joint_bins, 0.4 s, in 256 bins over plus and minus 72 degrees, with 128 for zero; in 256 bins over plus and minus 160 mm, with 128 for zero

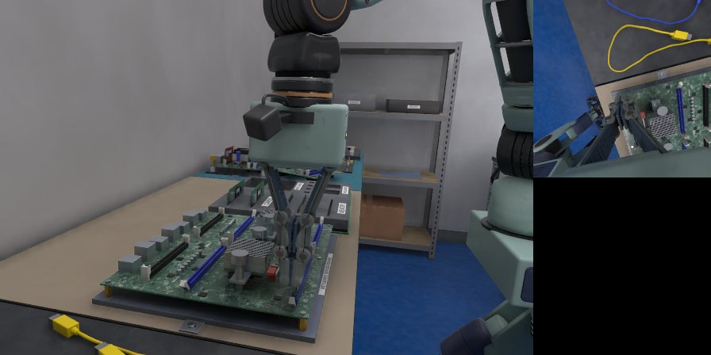R joints -46 30 -1 86 0 64 135, 411 380 61, 0 0 -100, 100 -1 0, 0. Torso joints 271. Base. Camera 353 792 252, 21 -96 -21, -97 -22 3

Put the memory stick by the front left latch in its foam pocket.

135 115 126 144 129 125 119 28 128 128 128 128
